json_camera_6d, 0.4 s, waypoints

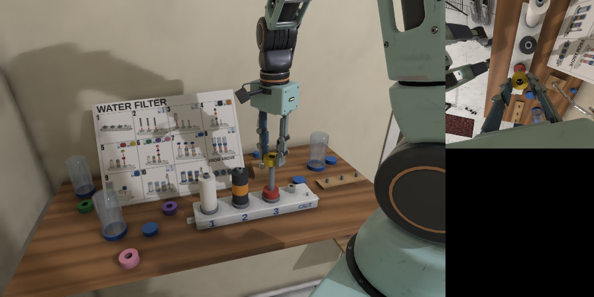R 123 14 690, 6 88 47, -66 -32 68, 39. Base. Camera 1367, -5 -88 -47
{"arm": {"position": [0.123, 0.014, 0.690], "rotation": [-0.752, 0.347, -0.560, -0.657, -0.322, 0.682], "gripper": 0.039}, "base": [0.000, 0.000, 0.000]}

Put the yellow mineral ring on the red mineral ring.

{"arm": {"position": [0.123, 0.021, 0.694], "rotation": [-0.752, 0.347, -0.560, -0.657, -0.322, 0.682], "gripper": 0.033}, "base": [0.000, 0.000, 0.000]}
